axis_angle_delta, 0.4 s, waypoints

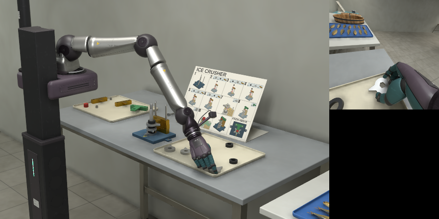R 229 -704 19, 34 -30 -89, -66 -75 0, 28, tips 16 17 125, 15 76 126, 6 44 74, -10 40 66, -21 39 60. Base. Camera -1142 -1862 813, 66 69 -30, 72 -69 0

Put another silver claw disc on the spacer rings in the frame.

position: -0.1 0.1 -0.2; rotation: 0.19 0.95 -0.23 0.2; gripper: 1.2; thumb: 0.0 1.7 -0.3; index: 0.3 -1.8 -0.3; middle: 0.0 0.0 -0.5; ring: 0.0 0.0 -0.5; little: 0.1 0.1 -0.5
base: 0.0 0.0 0.0
